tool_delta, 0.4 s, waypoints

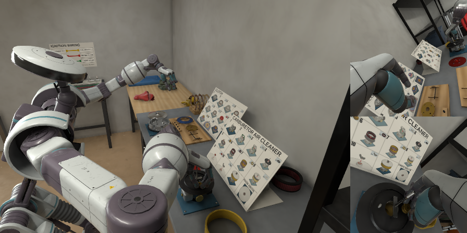R 97 649 700, 5 99 -11, 99 -6 -13, 4, tips 9 48 149, 35 73 154, 9 71 153. L -30 465 1449, 29 92 -26, -69 39 61, 12, tips 22 -35 153, 23 -81 155, 9 -54 92. Base. Camera 774, 0 43 90, 100 1 0

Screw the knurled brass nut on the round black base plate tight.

R502500501502498520496t515526490i496483494m499485493 L499501500500500500501t500500500i500500500m500500500 B500500500
